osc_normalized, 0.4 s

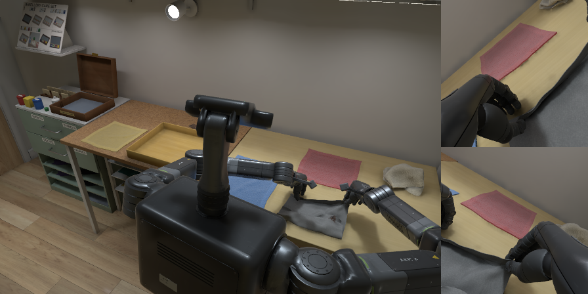R 632 -204 818, 18 30 -94, 94 22 25, 0, tips 15 41 125, 21 51 126, 4 47 126, -13 47 122, -28 49 109. L 623 -27 770, 13 -8 -99, -99 6 -13, 17, tips 15 -31 125, 21 -64 125, 4 -62 126, -12 -63 122, -27 -67 110. Base. Camera -337 -272 1602, 71 46 -54, 54 -84 -1

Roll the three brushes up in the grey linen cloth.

[0.000, 0.000, 0.000, 0.000, 0.000, 0.000, 0.99, 0.000, 0.000, 0.000, 0.000, 0.000, 0.000, 0.000, 0.000, 0.000, 0.000, 0.000, 0.000, 0.000, 0.000, 0.000, 0.011, 0.006, 0.014, 0.000, 0.000, 0.000, 0.96, -0.005, -0.037, 0.000, 0.000, 0.037, 0.001, 0.000, 0.045, 0.001, 0.000, 0.041, 0.000, -0.001, 0.043, 0.000, 0.000, 0.000, 0.000]
